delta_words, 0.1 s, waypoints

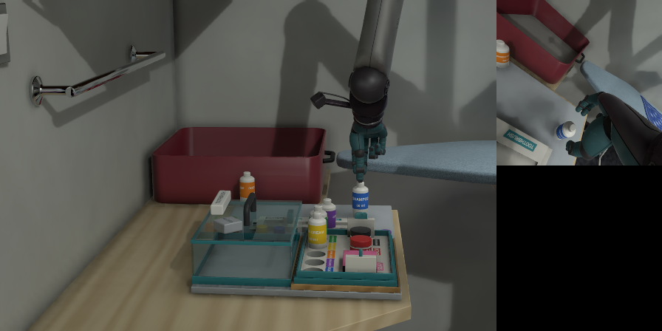R 233 423 1739, -1 100 0, 14 0 99, 57, tips 14 11 124, 24 83 125, 7 83 125, -10 40 66, -22 40 59. Base. Camera 541, 0 23 97, 100 2 0

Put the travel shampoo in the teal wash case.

R right 2 tipaway 0 open 1t500500500i500500500m500500500r500500500l500500499 B500501500
